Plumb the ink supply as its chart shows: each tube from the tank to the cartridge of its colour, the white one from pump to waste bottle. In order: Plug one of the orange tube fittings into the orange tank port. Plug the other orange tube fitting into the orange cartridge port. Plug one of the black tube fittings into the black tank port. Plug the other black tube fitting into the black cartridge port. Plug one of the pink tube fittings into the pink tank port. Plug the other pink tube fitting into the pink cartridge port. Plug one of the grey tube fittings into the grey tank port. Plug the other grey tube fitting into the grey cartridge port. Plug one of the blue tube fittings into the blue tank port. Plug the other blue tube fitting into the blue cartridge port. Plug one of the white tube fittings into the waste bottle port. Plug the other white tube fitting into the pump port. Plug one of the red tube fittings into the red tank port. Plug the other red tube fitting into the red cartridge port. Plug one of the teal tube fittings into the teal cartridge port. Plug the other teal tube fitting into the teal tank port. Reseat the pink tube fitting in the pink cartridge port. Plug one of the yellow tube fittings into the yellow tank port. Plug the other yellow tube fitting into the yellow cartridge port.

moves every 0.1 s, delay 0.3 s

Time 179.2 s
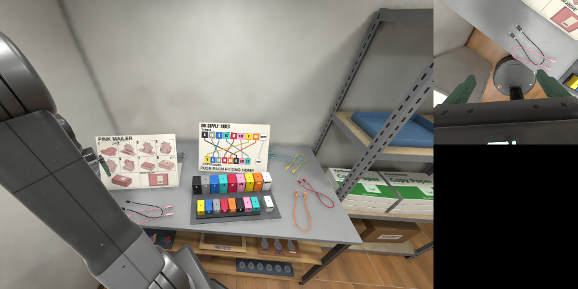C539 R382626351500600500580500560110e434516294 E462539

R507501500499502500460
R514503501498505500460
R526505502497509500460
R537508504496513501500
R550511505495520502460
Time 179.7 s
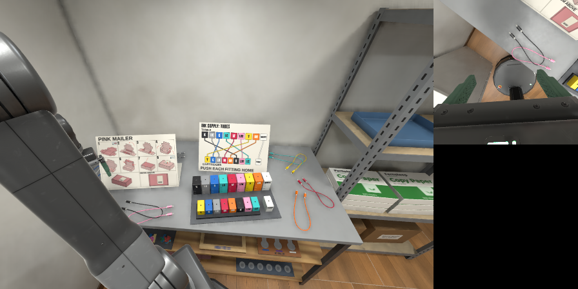C539 R383626351500600499581500559110e434516294 E462539

R558513506494525503460
R561513506493529504460
R561514506492533505461
R562514506493536505500
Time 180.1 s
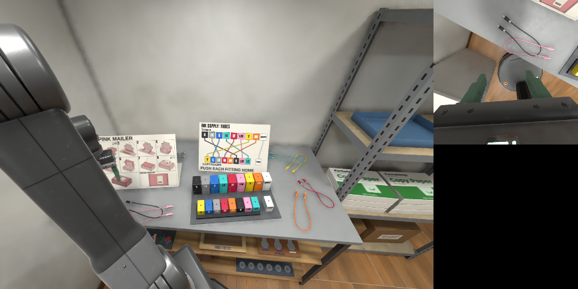C539 R398630353498600494591505542070e440515295 E462539

R561514506494538506500
R561514505494540507500
R561514506494542507500
R560514506495544507500
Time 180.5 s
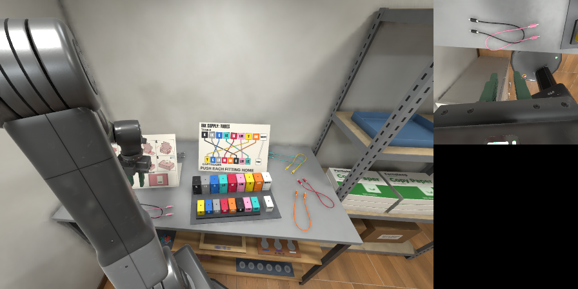C539 R424636355485598487599514495028e449514298 E462539

R560514507495545508500
R559515506496545508500
R559514506497544508500
R559514506498544508500
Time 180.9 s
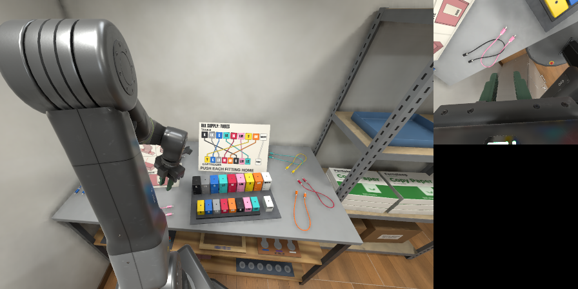C539 R449642357467594493575522437028e459514302 E462539

R559514506498544509500
R560515506499544509500
R561515506499543508500
R562515506500542508500
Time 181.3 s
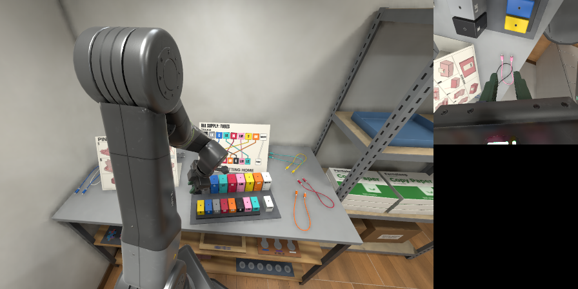C539 R478649360457588518509524403028e477518309 E462539

R563515507501541508500
R563515507502539508500
R562514507502537508500
R562514507503535507500
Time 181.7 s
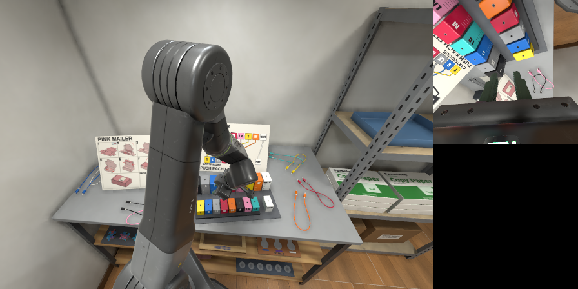C539 R504656362464583543447520418028e495523312 E462539

R563515507504533506500
R563515507504531505500
R562515507505529505500
R562514507505527505500
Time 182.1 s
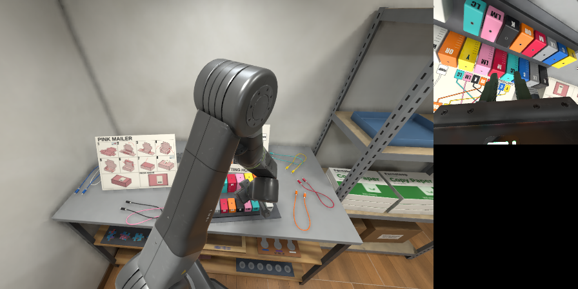C539 R528661365480578559413514453028e507528312 E462539

R562515507506525504500
R562514508506523503500
R562515508506521502500
R561515509506519501500
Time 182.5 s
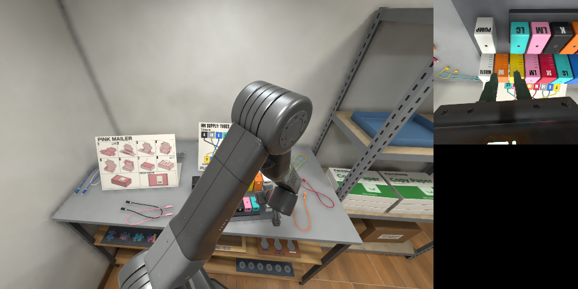C539 R559669367504573569400506499028e525540311 E462539

R558517510506517500500
R549517510505513500500
R537517510504509499500
R521515509
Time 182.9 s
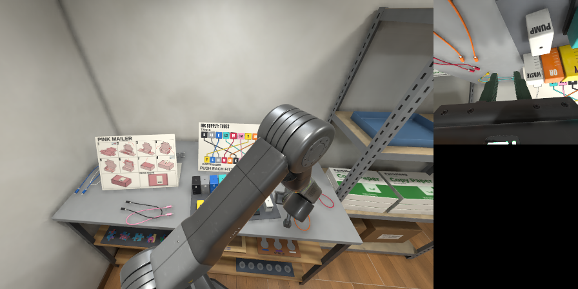C539 R585676370523567571405501530028e537552312 E462539

R508512508501501499500
R501506506
hold
hold
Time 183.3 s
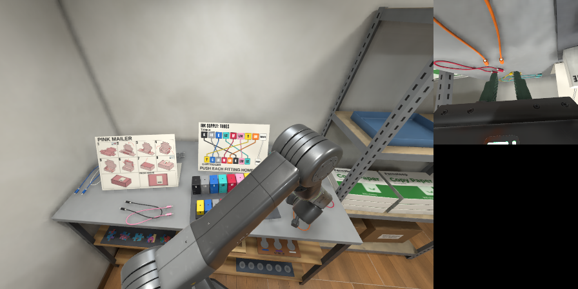C539 R599682372531564570408500540028e543559313 E462539

hold
hold
hold
R498498501
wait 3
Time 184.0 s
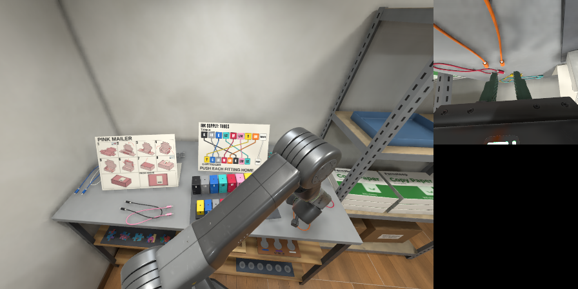C539 R600684374531563571408500540028e544561314 E462539

R500501501
R502504504
R505508508
R508512512
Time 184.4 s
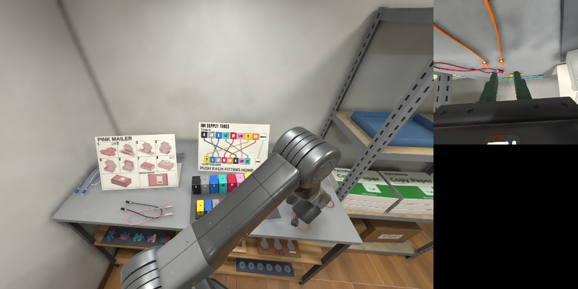C539 R599684374531563571408500540028e544561314 E462539

R510516516500501500500
R511517519
R509516518
R507514515
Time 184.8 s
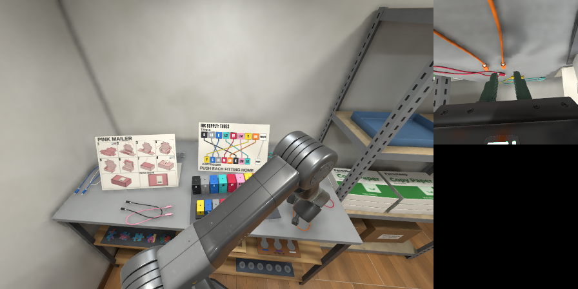C539 R603689379531563571409500541028e546567317 E462539

R504509510
R502505506
R500502503
hold
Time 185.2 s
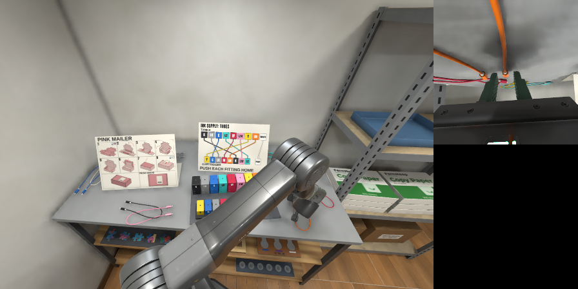C539 R607695385531564571409500541028e547575322 E462539

hold
R499499500500500500472
hold
hold
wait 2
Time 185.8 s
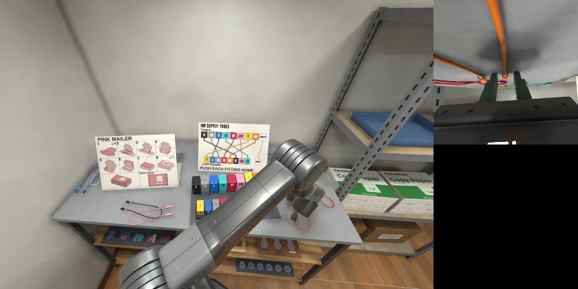C539 R607696386532563570409500541028e548576322 E462539

hold
hold
hold
R499497500
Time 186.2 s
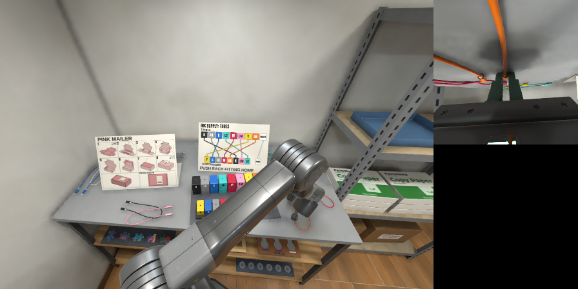C539 R607696386532563571409500541010e548576322 E462539

R499494499500499500500
R499488499499498499500
R499483498499496498500
R498477498499493497500
R498471496499491496500
R498464495497488495500
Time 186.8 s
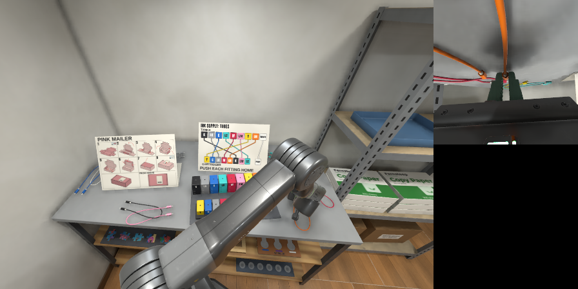C539 R607693386531564571408500540010e547574322 E462539

R498459494496485494500
R497454494494482493500
R497449493492479491500
R497443492488477489500
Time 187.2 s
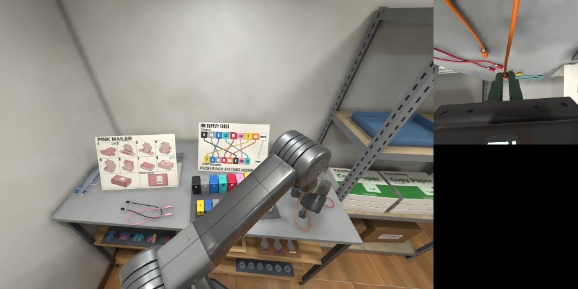C539 R607679384524564573403508524010e542563318 E462539

R497440491485475488500
R496438490482475487500
R496438489479476487500
R496438489475478486500
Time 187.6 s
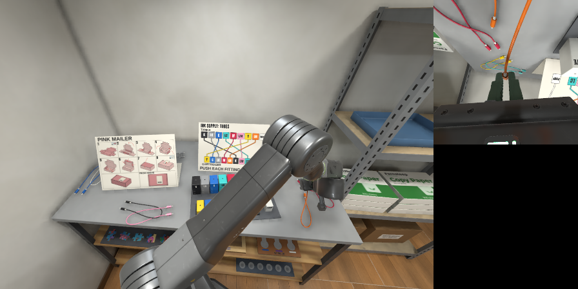C539 R606661381512570570402520496010e536553315 E462539

R497439488473480485500
R497443486472484486500
R496448484472488487500
R496455484473492488500
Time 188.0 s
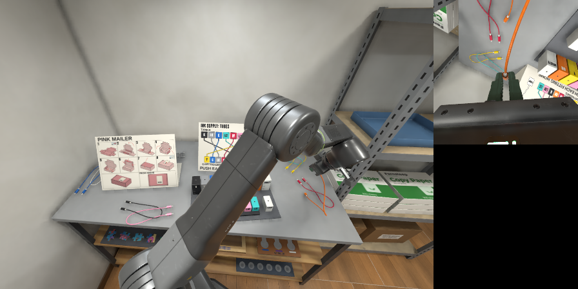C539 R605635376505587549416530456010e525541314 E462539

R497460484475495489500
R498466485478498490500
R497472486481499491500
R497477487484500493500
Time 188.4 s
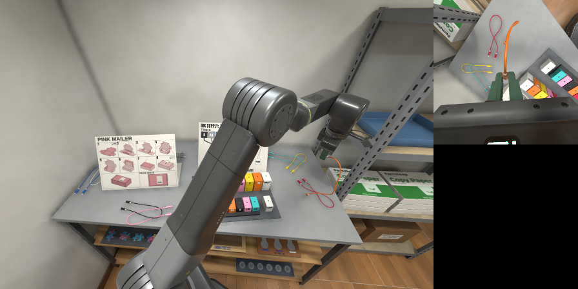C539 R604613369516598513431521430010e515536317 E462539

R498482488486501495500
R498488489489501496500
R498493490491501497500
R498496491494501498500
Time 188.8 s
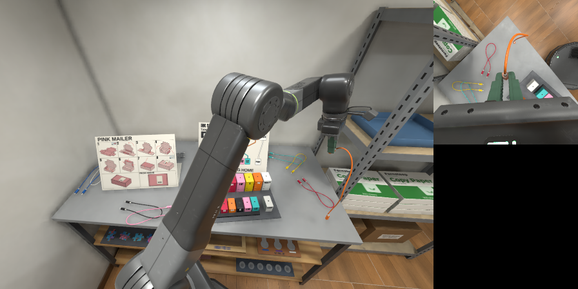C539 R604600363528595486435508425010e511534320 E462539

R498500494497501500500
R499501497
hold
hold
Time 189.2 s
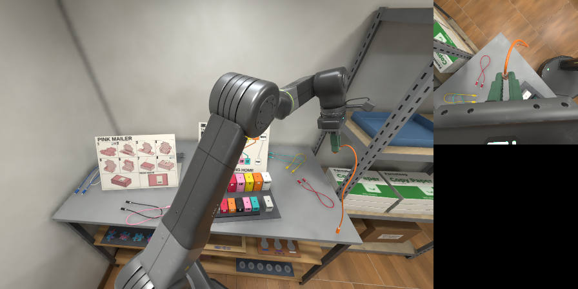C539 R603596359532591473434501425010e510535321 E462539

hold
hold
hold
R499500499
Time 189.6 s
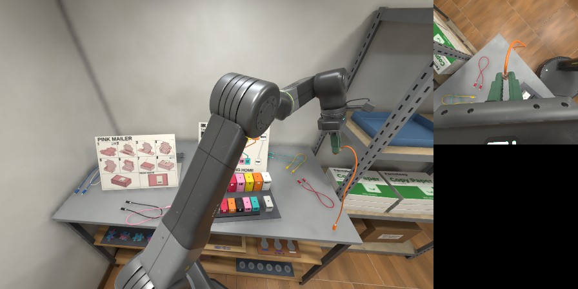C539 R603597358531591472433500425010e510535321 E462539

hold
hold
hold
hold
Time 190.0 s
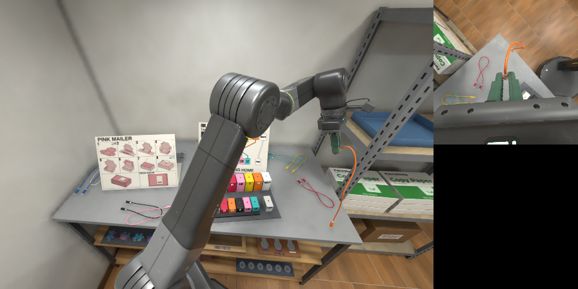C539 R603597358531591472433500425010e510535321 E462539

hold
hold
hold
hold
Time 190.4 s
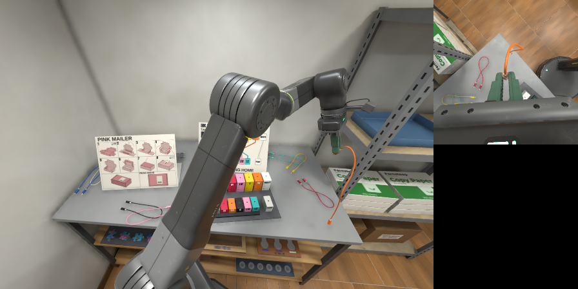C539 R603597358531591472433500425010e510535321 E462539

hold
hold
hold
hold
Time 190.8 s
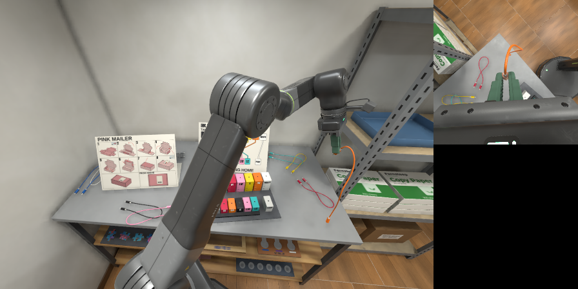C539 R603597358531591472433500425010e510535321 E462539

hold
hold
hold
hold
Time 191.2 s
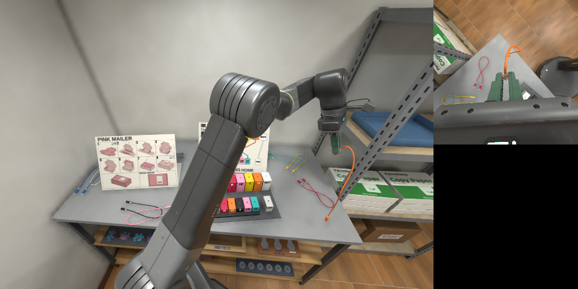C539 R603597358531591472433500425010e510535321 E462539

hold
hold
hold
hold
